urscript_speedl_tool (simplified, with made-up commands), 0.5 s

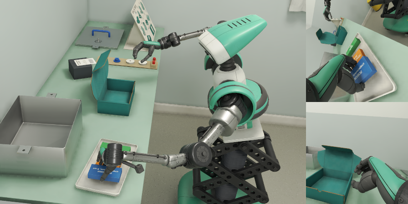R -15 807 1722, -48 71 -51, -87 -45 19, 25, tips 14 27 124, 21 67 125, 5 67 126, -12 68 122, -28 69 109. L -114 950 1001, -37 93 6, -15 0 -99, 53, tips 16 -13 124, 21 -81 125, 4 -81 125, -12 -80 122, -27 -77 109. Base. Camera 1814, 4 53 85, 100 -7 0

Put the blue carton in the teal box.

right: speedl(in_tool([0.000, 0.000, 0.000, 0.00, 0.00, 0.00]), a=5)
right: rq_move(187)
right: set_thumb([0.000, 0.000, 0.000])
right: set_index([0.000, 0.000, 0.000])
right: set_middle([0.000, 0.000, 0.000])
right: set_ring([0.000, 0.000, 0.000])
right: set_little([0.000, 0.000, 0.000])
left: speedl(in_tool([-0.050, -0.190, -0.045, -0.01, 0.00, -0.05]), a=5)
left: rq_move(153)
left: set_thumb([0.000, 0.000, 0.000])
left: set_index([0.000, 0.000, 0.000])
left: set_middle([0.000, 0.000, 0.000])
left: set_ring([0.000, 0.000, 0.000])
left: set_little([0.000, 0.000, 0.000])
set_base([0.000, 0.000, 0.000])
